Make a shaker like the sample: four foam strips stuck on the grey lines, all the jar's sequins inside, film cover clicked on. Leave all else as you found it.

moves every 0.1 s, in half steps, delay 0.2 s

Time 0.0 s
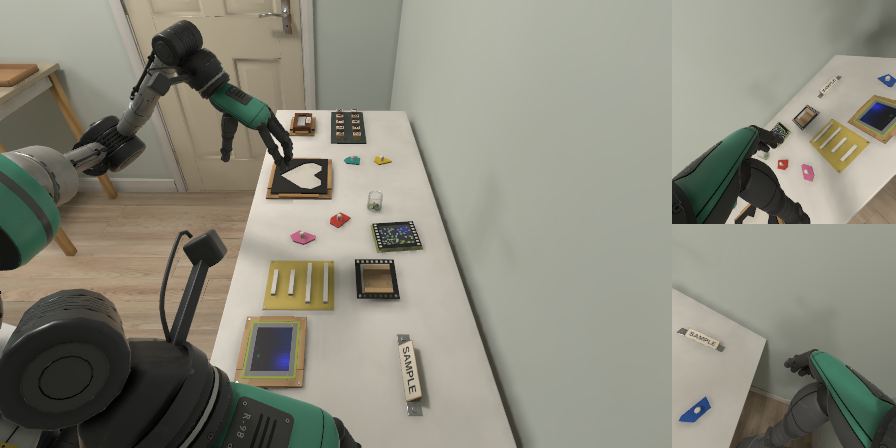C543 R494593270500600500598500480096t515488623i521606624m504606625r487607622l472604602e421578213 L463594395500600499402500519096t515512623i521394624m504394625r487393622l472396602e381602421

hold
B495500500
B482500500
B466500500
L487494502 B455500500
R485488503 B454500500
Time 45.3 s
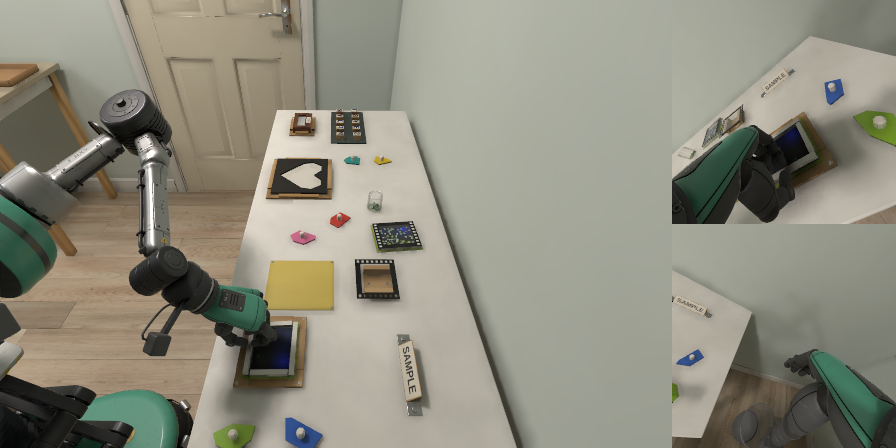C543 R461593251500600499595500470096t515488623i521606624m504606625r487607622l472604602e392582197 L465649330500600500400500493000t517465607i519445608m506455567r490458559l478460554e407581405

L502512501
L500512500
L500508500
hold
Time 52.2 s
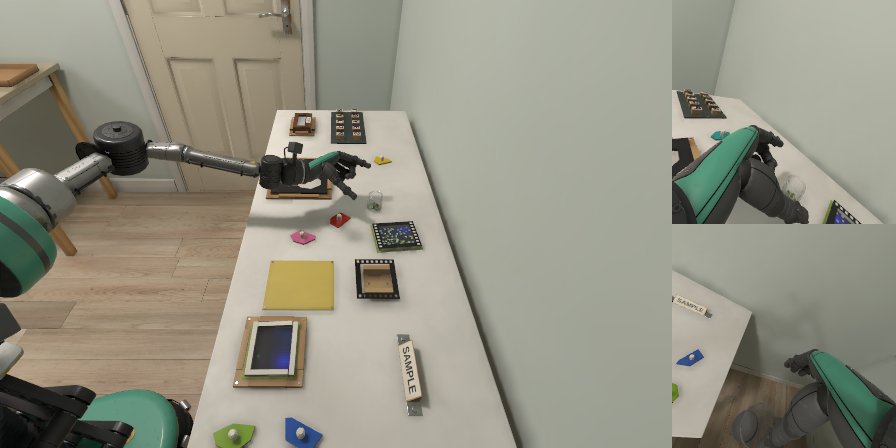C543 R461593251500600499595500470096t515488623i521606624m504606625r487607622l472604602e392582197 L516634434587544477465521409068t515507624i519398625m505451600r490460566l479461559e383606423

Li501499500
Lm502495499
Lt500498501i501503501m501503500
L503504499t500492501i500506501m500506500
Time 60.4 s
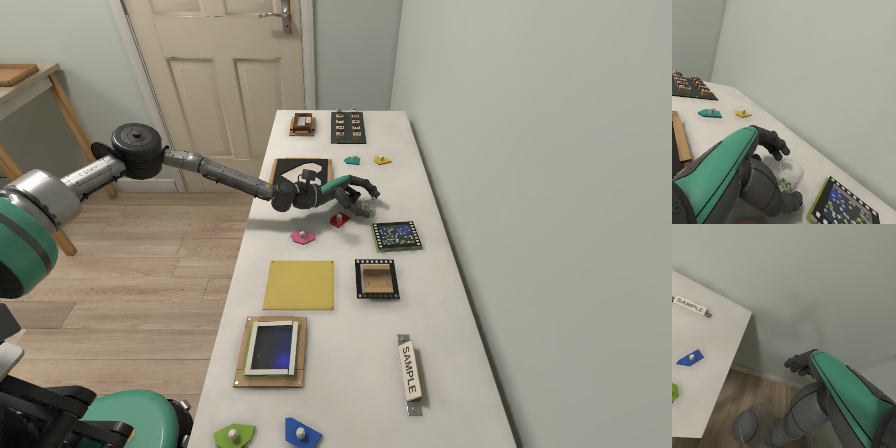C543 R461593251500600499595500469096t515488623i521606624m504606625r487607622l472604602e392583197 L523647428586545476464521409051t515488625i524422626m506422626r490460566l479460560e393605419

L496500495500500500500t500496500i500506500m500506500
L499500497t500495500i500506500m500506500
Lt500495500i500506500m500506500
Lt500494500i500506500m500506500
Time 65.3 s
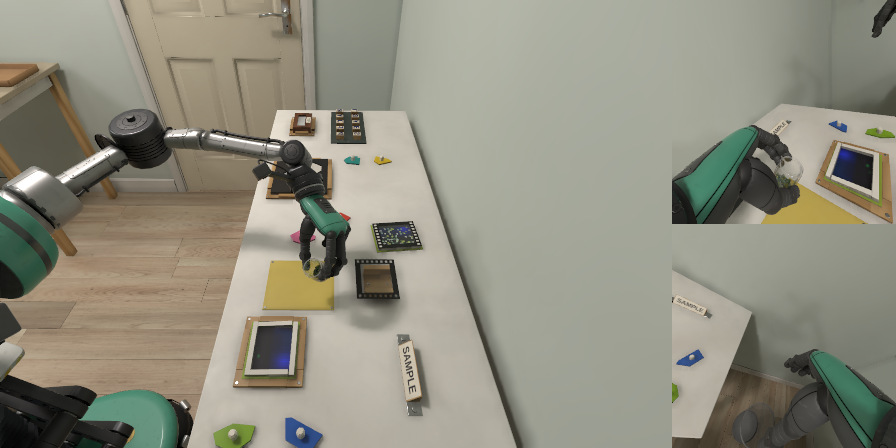C543 R461592251500600499595500469096t515488623i521606624m504606625r487607622l472604602e392583197 L493631358485588455426520564032t514480624i524433626m506434625r490457556l478458551e401594414

L479504443533546493500
L480506453533544491500
L482508458534544489500
L484510464535542485500
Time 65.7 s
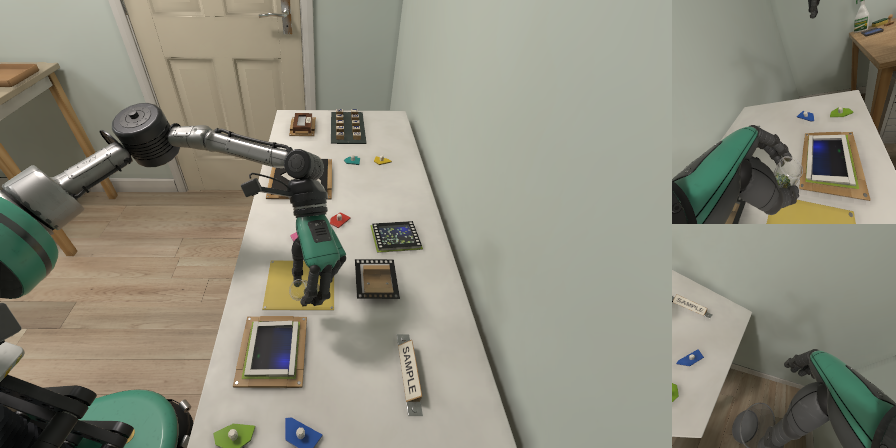C543 R461593251500600499595500469096t515488623i521606624m504606625r487607622l472604602e392583197 L488632346479596484452504588032t514480624i524433626m506434625r490457556l478458551e410588406

L484514466535542483500
L483518468535540483500
L483520468533538482500t503484497e515484472
L486520472530532482500e511484476
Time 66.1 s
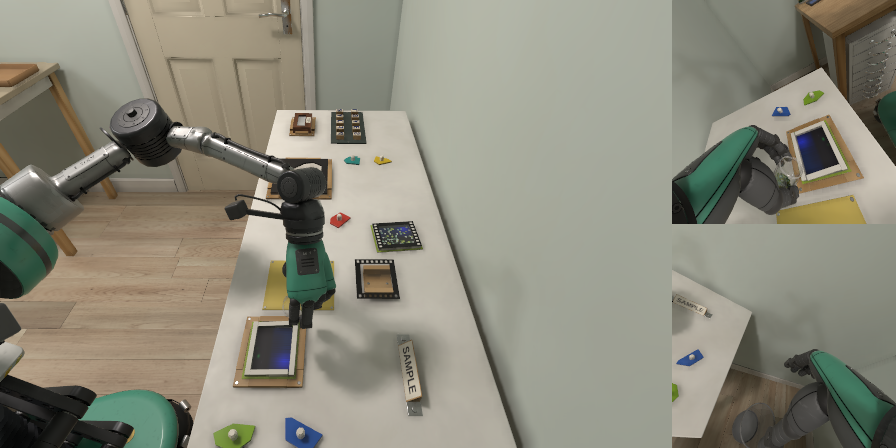C543 R461593251500600499595500469096t515488623i521606624m504606625r487607622l472604602e392583197 L485635339489598514481484597032t514480624i524433626m506434625r490457556l478458551e415582397

L487518477525526484500e508486482
L491512484518520487500e504492489
L491508491511512492500e501494494
L496504495504506497500e501500498
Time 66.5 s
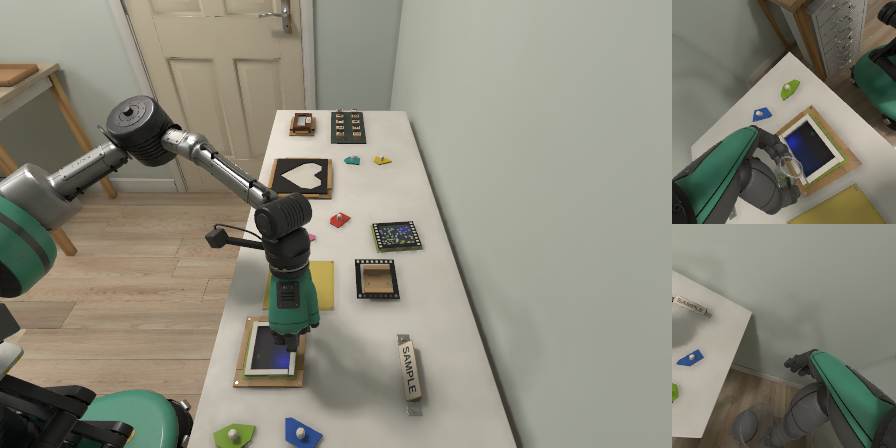C543 R461592251500600499595500470096t515488623i521606624m504606625r487607622l472604602e392582197 L483638335505594533498467594032t515480624i524433626m506434625r490457556l478458551e418579392

hold
hold
hold
hold
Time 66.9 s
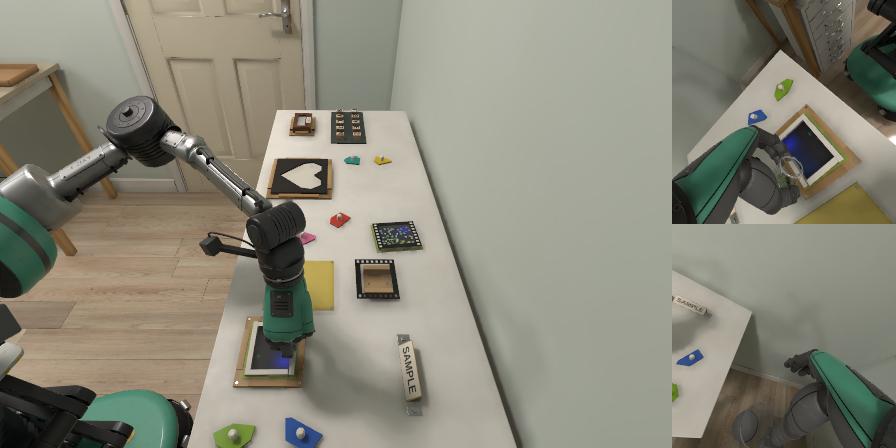C543 R461593251500600499595500469096t515488623i521606624m504606625r487607622l472604602e392583197 L482639333510592537502463593032t515480625i524433626m506434625r490457556l478458551e418578391

hold
hold
L496502500504500484500
L491506500510500469500
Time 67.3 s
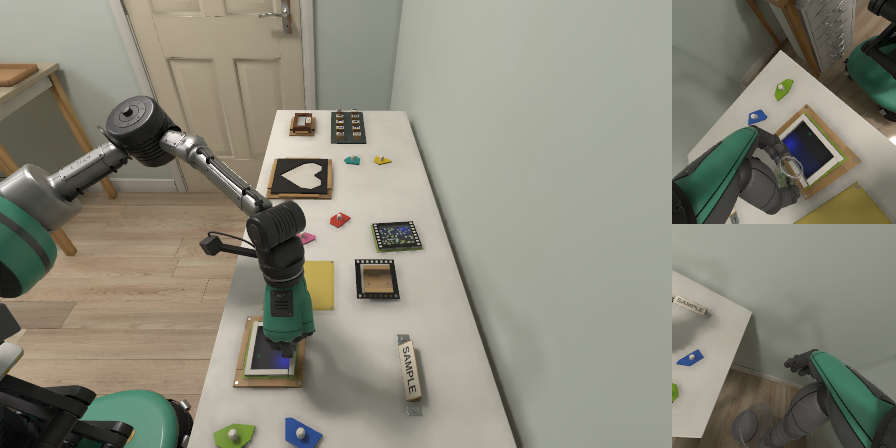C543 R461593251500600499595500469096t515488623i521606624m504606625r487607622l472604602e392582197 L482639333510592537502463593032t515480625i524433626m506434625r490457556l478458551e418578391

L485508499514500458500
L483510498516498454500
L482510495515500451500
L484510496515500451500
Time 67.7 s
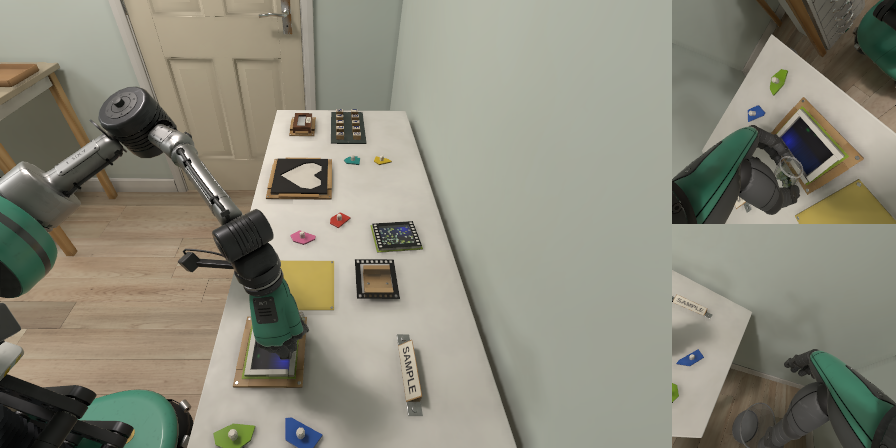C543 R461593251500600499595500470096t515488623i521606624m504606625r487607622l472604602e392582197 L481641334530584544492456589032t515480625i524433626m506434625r490457556l478458551e415576395

L484508496517500452500
L485504494516502454500
L485502494515502456500e503496495
L487502495514500458500
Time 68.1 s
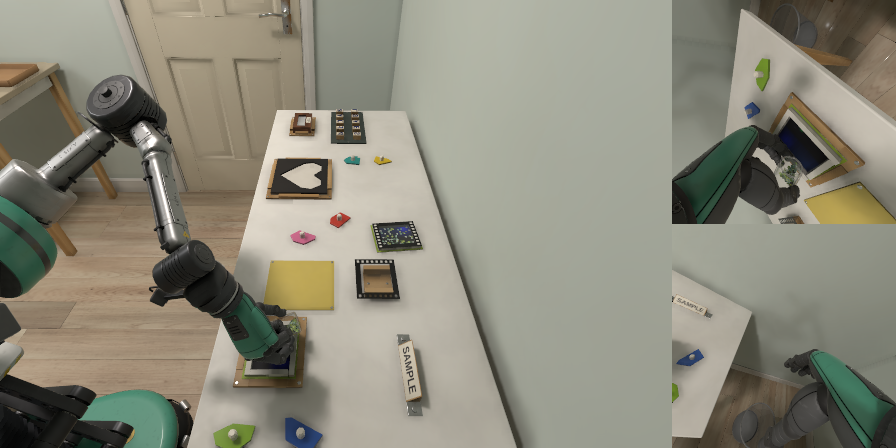C543 R461593251500600499595500469096t515488623i521606624m504606625r487607622l472604602e392582197 L479642333556564553476451584032t515480625i524433626m506434625r490457556l478458551e410572397

L489504494513500459500
L491504491511500463500
L492504486510500469500e527512476
L493502484509502471500e530528478
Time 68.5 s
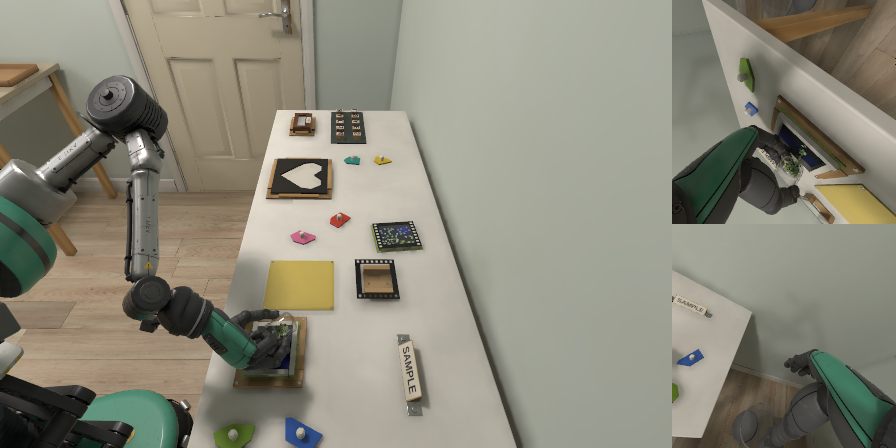C543 R461593251500600499595500470096t515488623i521606624m504606625r487607622l472604602e392582197 L477642332571539558461452579032t515480625i524433626m506434625r490457556l478458551e412571394

L493502484509502471500e532534479
L492502486509500471500e533536473
L490502485509500471500e533540473
L488500484509500471500e532540472
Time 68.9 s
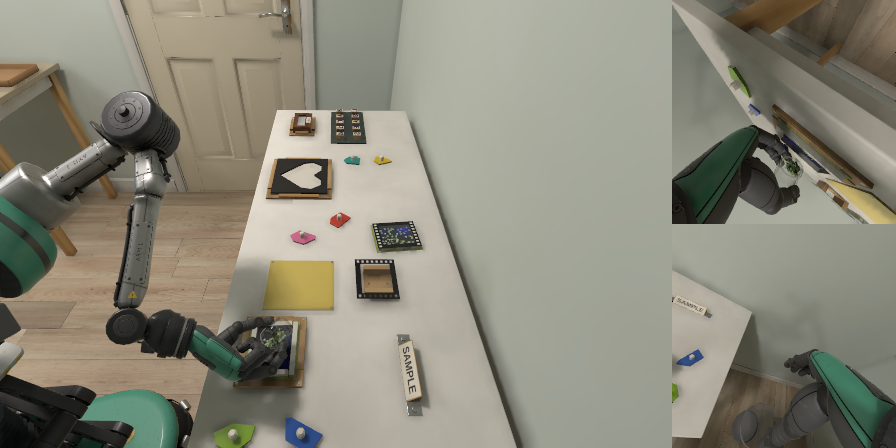C543 R461592251500600499595500470096t515488623i521606624m504606625r487607622l472604602e392582197 L475642329578519560452456576032t515480625i524433626m506434625r490457556l478458551e418575390

Re499502502 L489496487511500472500e528538474
L488498493511500472500e523538479
L490496497507500479500e515524485
L494498499504500489500
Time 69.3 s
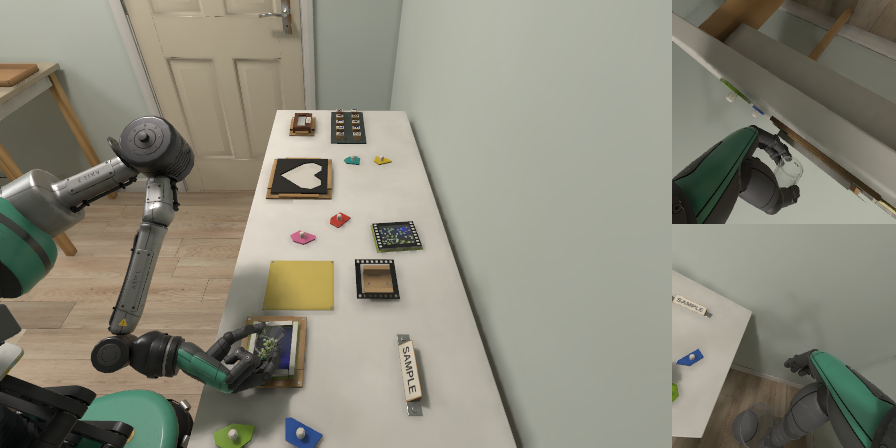C543 R461593251500600499595500469096t515488623i521606624m504606625r487607622l472604602e392583197 L473641326579498561443461573032t515480625i524433626m506434625r490457556l478458551e425584384

hold
L500498500501500498500
hold
hold
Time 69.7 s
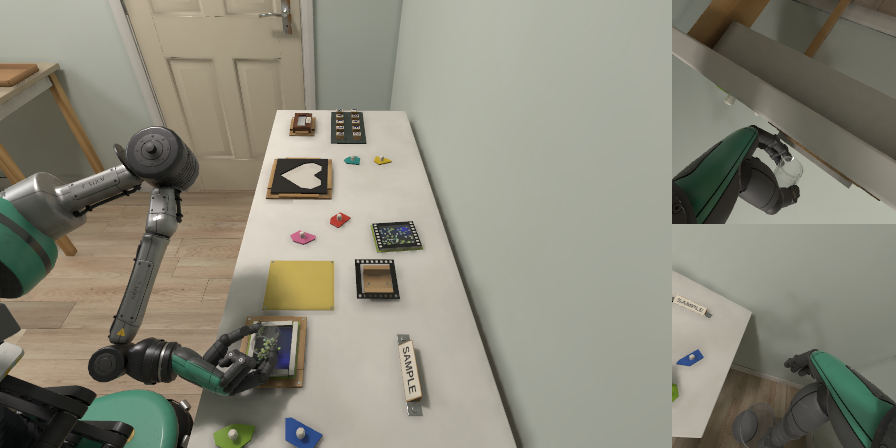C543 R461593251500600499595500469096t515488623i521606624m504606625r487607622l472604602e392583197 L472640326579490561440464572032t515480625i524433626m506434625r490457556l478458551e427587382

hold
hold
L500502500
hold
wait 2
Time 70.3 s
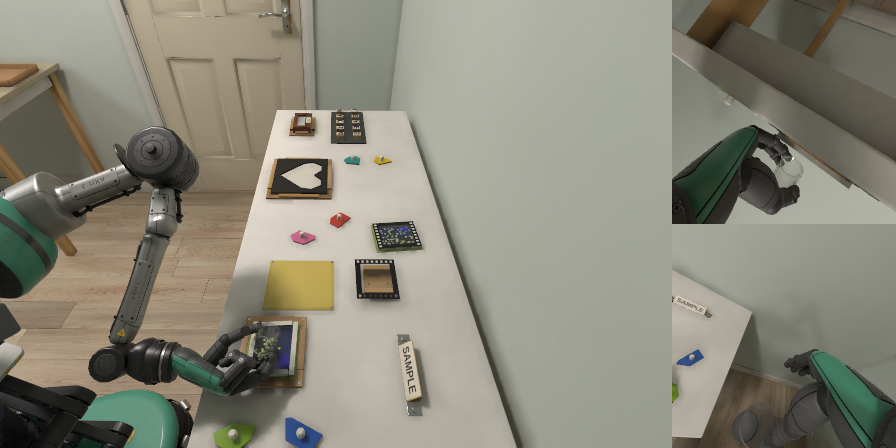C543 R461593251500600499595500470096t515488623i521606624m504606625r487607622l472604602e392583197 L472640326579490561440464572032t515480625i524433626m506434625r490457556l478458551e427587382

L502496501497500505500
L504492505495500513500
L509486509492500523500
L510482515489500533500
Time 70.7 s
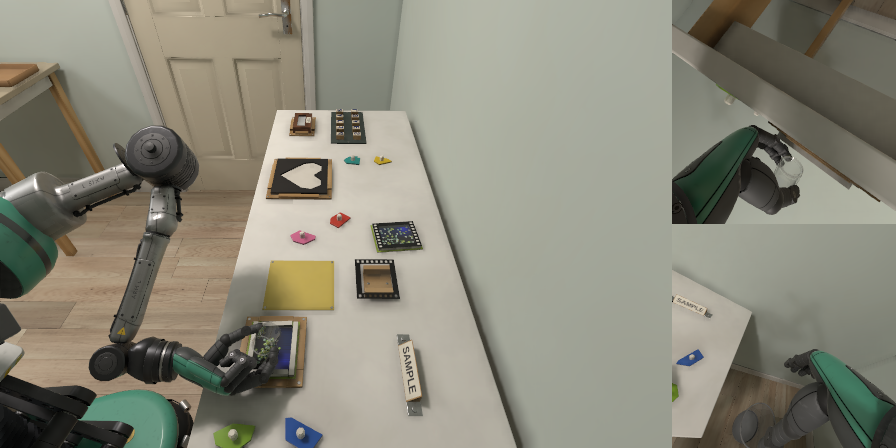C543 R461593251500600499595500470096t515488623i521606624m504606625r487607622l472604602e392583197 L473640326579493561441464572032t515480625i524433626m506434625r490457556l478458551e427587382

L514476519482498540500
L517472523476496544500
L518468526470494543500
L518468526464490540500
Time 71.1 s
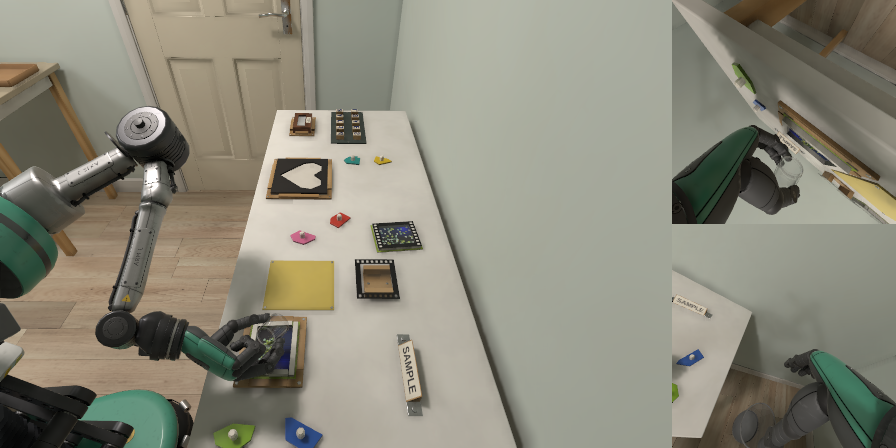C543 R461593251500600500595500470096t515488623i521606624m504606625r487607622l472604602e392583197 L475637329577518561450458576032t515480625i524433626m506434625r490457556l478458551e420583392

L517470528461488538500
L518474530458486534500
L518480530457484529500
L518486530456480526500
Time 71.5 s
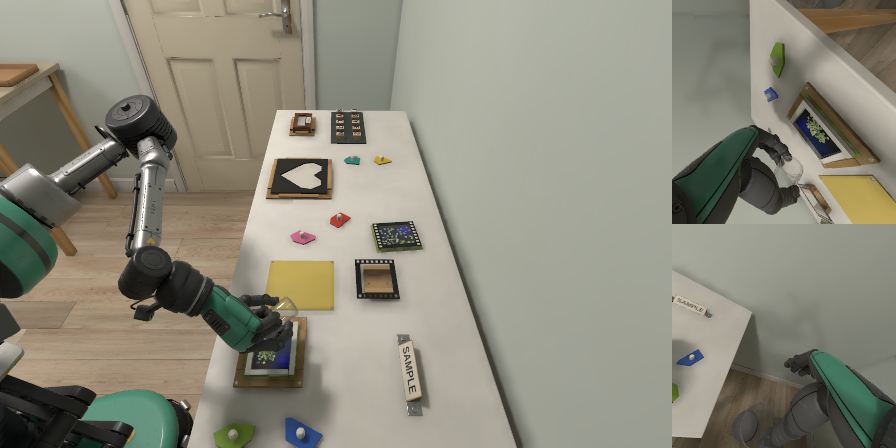C543 R461593251500600500595500470096t515488623i521606624m504606625r487607622l472604602e392583197 L478632335563554556456466583032t515480625i524433626m506434625r490457556l478458551e410583404

L519492536455478523500
L521494541454478521500
L524496548455476516500
L526496556454476513500
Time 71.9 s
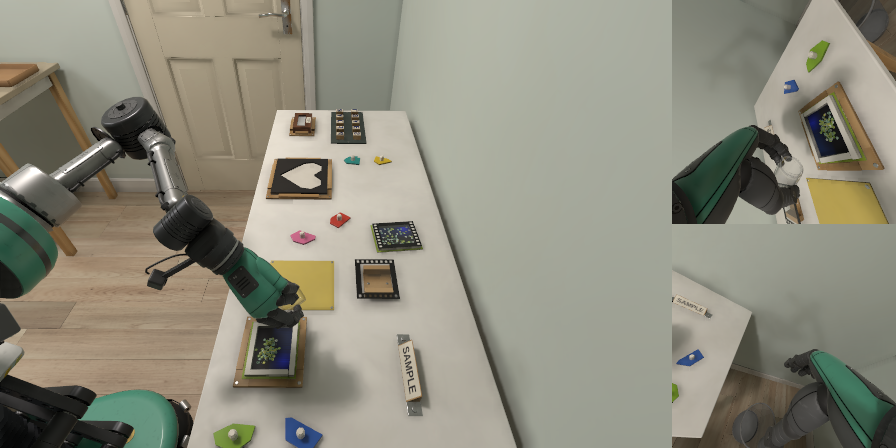C543 R461593251500600500595500470096t515488623i521606624m504606625r487607622l472604602e392583197 L482631341543580541448485584032t515480625i524433626m506434625r490457556l478458551e403587411

L530498562453474511500
L533498568454472509500
L533498568455470507500
L533498568456470505500
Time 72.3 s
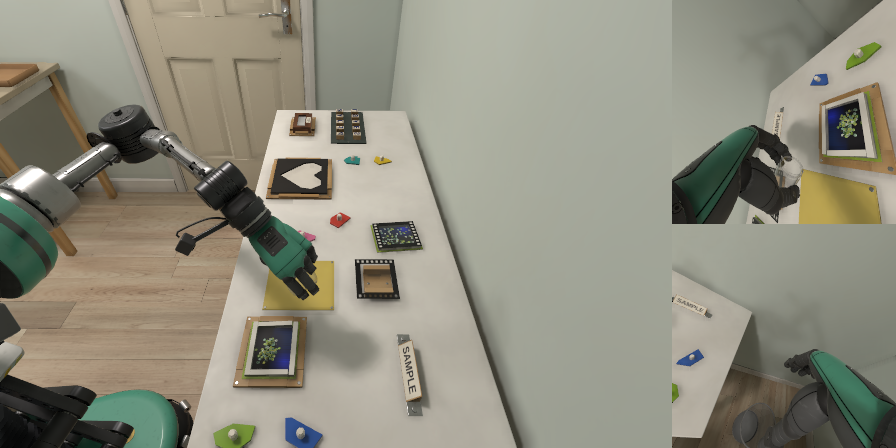C543 R461593251500600500595500470096t515488623i521606624m504606625r487607622l472604602e392583197 L487631352530594518434507575032t515480625i524433626m506434625r490457556l478458551e396593417

L531498567457468504500
L530500569456468501500
L530500569457466499500
L530500569460464498500
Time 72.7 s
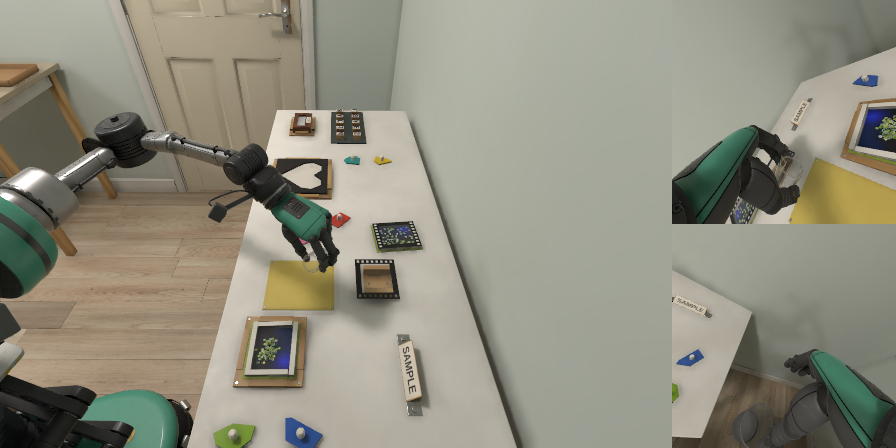C543 R461593251500600499595500470096t515488623i521606624m504606625r487607622l472604602e392583197 L494631366525596493419525552032t515480625i524433626m506434625r490457556l478458551e389599421

L530500567461464497500
L528502566461464497500
L528502566462462495500
L526502565462462495500
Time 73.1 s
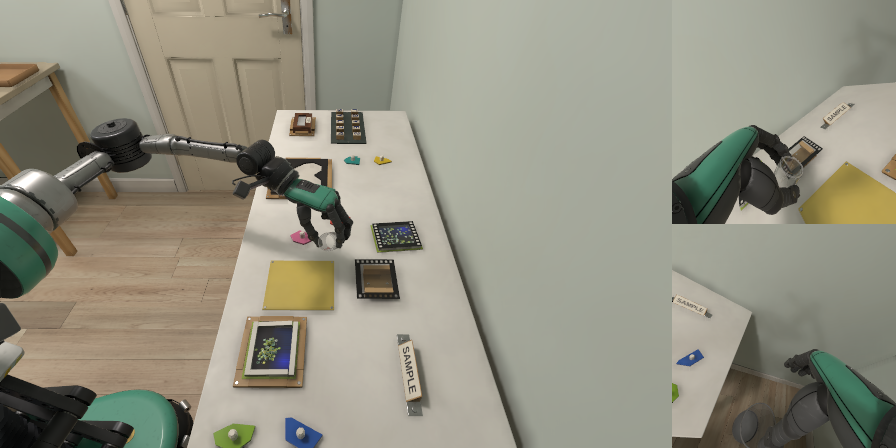C543 R461593251500600499595500470096t515488623i521606624m504606625r487607622l472604602e392583197 L500631380532590471410538520032t515480625i524433626m506434625r490457556l478458551e384604423

L527502563463460493500
L527502563464458491500e488502505
L527502563465458492500
L525500562465458492500
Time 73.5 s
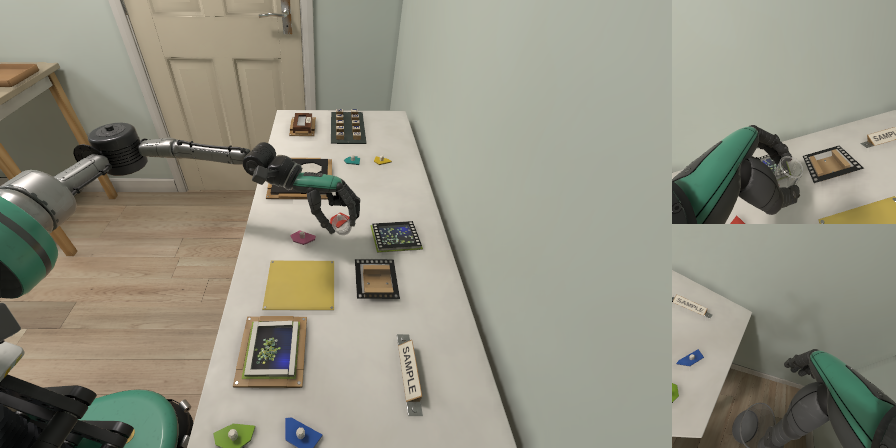C543 R461593251500600499595500469096t515488623i521606624m504606625r487607622l472604602e392583197 L505631391543580459410542488032t515480625i524433626m506434625r490457556l478458551e380606424

L524506559468460492500
L525504557468460492500
L525506557470460493500
L524506556471458491500
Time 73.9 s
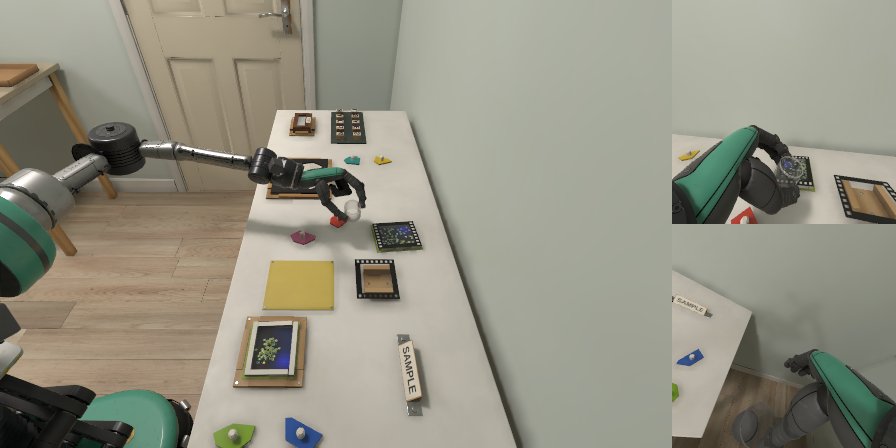C543 R461593251500600499595500470096t515488623i521606624m504606625r487607622l472604602e392582197 L512632406562565457424539449032t515480625i524433626m506434625r490457556l478458551e380606424

L524510556474458490500
L526514556474456490500
L523522549475462491500
L519530540480468491500
